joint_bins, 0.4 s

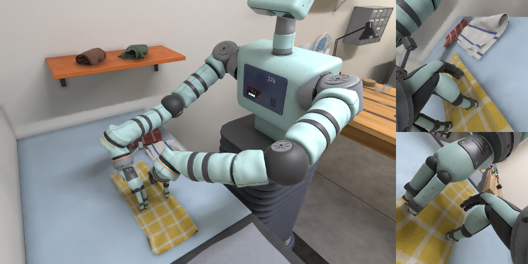R joints 62 13 -25 52 95 -95 -36, 575 -25 828, 0 0 -100, -2 100 0, 65, tips 12 1 105, 18 79 105, 3 79 105. L joints 83 33 -88 79 120 -44 -28, 495 -28 831, -1 0 -100, -3 100 0, 66, tips 13 0 104, 18 -79 105, 3 -79 105. Torso joints 234. Base. Camera 731 502 1414, -49 -69 -53, -82 57 3

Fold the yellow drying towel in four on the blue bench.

126 125 129 120 126 133 118 206 128 128 128 128 128 128 128 128 128 120 125 130 123 124 132 120 210 128 128 128 128 128 128 128 128 128 128 128 128 128
